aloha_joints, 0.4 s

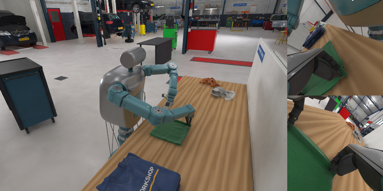R joints 81 11 -88 65 96 -48 -36, 544 53 824, 0 2 -100, 14 99 2, 2, tips 15 35 125, 21 52 126, 5 53 125. L joints 101 42 -122 121 94 -29 -30, 350 84 826, 0 0 -100, 14 99 0, 2, tips 15 -34 125, 21 -51 125, 8 -51 125. Torso joints 261. Base. Camera 584 -1058 1623, -31 84 -45, 94 34 -3
[1.765, 0.738, -2.122, 2.116, 1.632, -0.504, -0.517, 0.02, 0.015, -0.034, 0.125, 0.021, -0.051, 0.125, 0.008, -0.051, 0.125, 1.417, 0.187, -1.533, 1.141, 1.673, -0.841, -0.633, 0.02, 0.015, 0.035, 0.125, 0.021, 0.052, 0.126, 0.005, 0.053, 0.125, 0.261, 0.000, 0.000, 0.000]

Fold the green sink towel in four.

[1.905, 0.589, -2.077, 2.168, 1.588, -0.610, -0.238, 0.00, 0.021, -0.074, 0.104, 0.018, -0.028, 0.112, 0.005, -0.038, 0.118, 1.444, 0.356, -1.465, 1.333, 1.713, -0.868, -0.622, 0.00, 0.020, 0.076, 0.104, 0.018, 0.025, 0.111, 0.005, 0.039, 0.118, 0.263, 0.000, 0.000, 0.000]
